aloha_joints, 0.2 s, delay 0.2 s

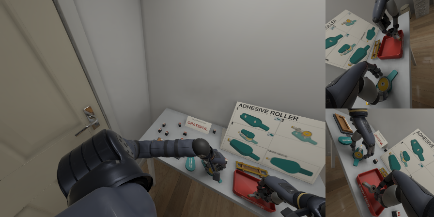R joints 87 37 -112 103 -112 32 -159, 514 -60 869, 0 0 -100, 56 83 0, 0, tips 16 36 124, 16 58 125, 7 45 63, -10 43 56, -22 41 51. L joints 16 33 -36 119 25 -74 20, 463 125 833, 0 1 -100, -89 45 0, 45, tips 15 -17 125, 24 -76 125, 6 -78 125, -10 -43 56, -22 -42 51. Torso joints 712. Camera 101 69 1435, 47 63 -63, 80 -60 0
[0.278, 0.574, -0.626, 2.076, 0.442, -1.287, 0.346, 0.47, 0.015, -0.017, 0.125, 0.024, -0.076, 0.125, 0.006, -0.078, 0.125, -0.010, -0.043, 0.056, -0.022, -0.042, 0.051, 1.511, 0.651, -1.958, 1.795, -1.962, 0.550, -2.768, 0.00, 0.016, 0.036, 0.124, 0.016, 0.058, 0.125, 0.007, 0.045, 0.063, -0.010, 0.043, 0.056, -0.022, 0.041, 0.051, 0.712]

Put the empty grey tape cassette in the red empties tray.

[0.300, 0.631, -0.575, 2.181, 0.529, -1.371, 0.351, 0.69, 0.015, -0.006, 0.125, 0.024, -0.087, 0.125, 0.006, -0.087, 0.125, -0.010, -0.041, 0.062, -0.021, -0.039, 0.059, 1.510, 0.650, -1.958, 1.796, -1.964, 0.552, -2.765, 0.00, 0.017, 0.051, 0.119, 0.019, 0.042, 0.119, 0.007, 0.044, 0.063, -0.010, 0.043, 0.055, -0.021, 0.041, 0.051, 0.712]
